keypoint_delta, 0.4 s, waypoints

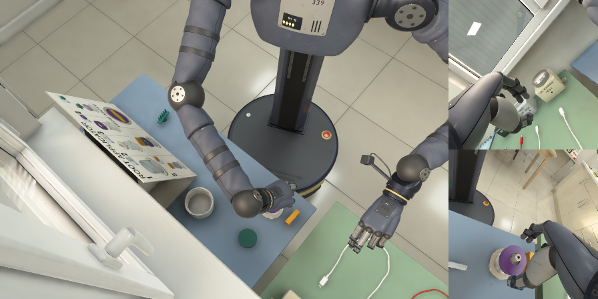R 91 1059 320, 1 100 -1, 84 0 54, 76, tips 15 1 124, 24 92 125, 7 92 125, -10 40 66, -21 39 59. L 290 972 179, -21 85 -49, 63 50 59, 26, tips 14 -26 124, 23 -67 125, 6 -67 125, -10 -40 66, -21 -39 60. Base. Camera 1144, -5 91 41, 100 5 0

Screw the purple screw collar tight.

R500500500503500488494500516t500500500i500500500m500500500r500500499l501500499 L500500500502502503497497498t500500500i500500500r500500499l500500500 B500500500
